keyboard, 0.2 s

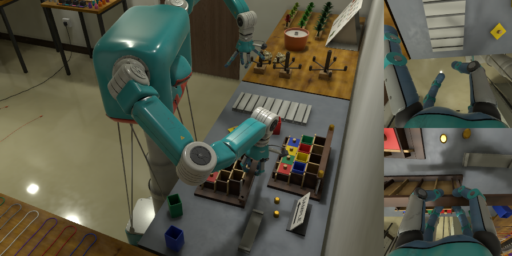R 165 892 877, -11 99 1, -91 -9 -39, 26, tips 0 -20 122, 20 0 122, 0 20 121, -20 0 121. L 203 816 1486, -1 100 0, 28 0 -96, 23, tips 0 18 123, 96 0 108, 0 -18 123, -92 0 112. Base. Camera 1045, -3 62 78, 100 5 0

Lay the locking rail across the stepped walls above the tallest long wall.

R> d5 r2 w50 i1 j2 x15 L> x1
